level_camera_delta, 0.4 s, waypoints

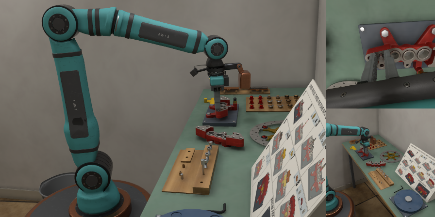R 173 433 1256, 0 100 0, 8 0 100, 15. Camera 505, -3 32 95, 100 9 0

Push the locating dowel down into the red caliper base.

R499494500500500500500
